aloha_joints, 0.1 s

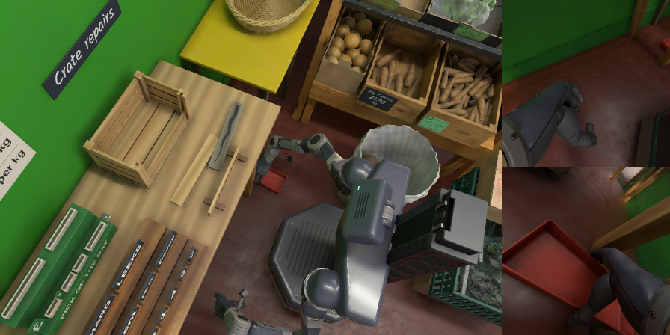R joints 51 50 -118 20 -35 58 40, 437 -354 27, 13 -1 -99, 13 99 0, 96, tips 15 -24 117, 21 117 117, 4 118 118, -12 119 115, -28 115 94. L joints 100 37 -71 113 61 -99 5, 340 321 347, -27 -34 -90, -96 3 27, 30, tips 16 -16 107, 16 -78 107, 6 -44 74, -10 -40 66, -22 -39 60. Torso joints 22. Camera 327 400 1883, 9 -38 -92, -93 -36 6
[1.740, 0.647, -1.244, 1.978, 1.073, -1.733, 0.088, 0.31, 0.016, -0.016, 0.107, 0.016, -0.078, 0.107, 0.006, -0.044, 0.074, -0.010, -0.040, 0.066, -0.022, -0.039, 0.060, 0.882, 0.867, -2.051, 0.356, -0.611, 1.013, 0.706, 1.00, 0.015, -0.024, 0.117, 0.021, 0.117, 0.117, 0.004, 0.118, 0.118, -0.012, 0.119, 0.115, -0.028, 0.115, 0.094, 0.022]

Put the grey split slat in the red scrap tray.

[1.740, 0.647, -1.244, 1.978, 1.073, -1.733, 0.088, 0.31, 0.016, -0.016, 0.107, 0.016, -0.078, 0.107, 0.006, -0.044, 0.074, -0.010, -0.040, 0.065, -0.021, -0.039, 0.060, 0.873, 0.861, -2.046, 0.340, -0.608, 1.017, 0.700, 1.00, 0.015, -0.020, 0.118, 0.021, 0.114, 0.119, 0.004, 0.116, 0.120, -0.012, 0.116, 0.117, -0.028, 0.113, 0.096, 0.022]
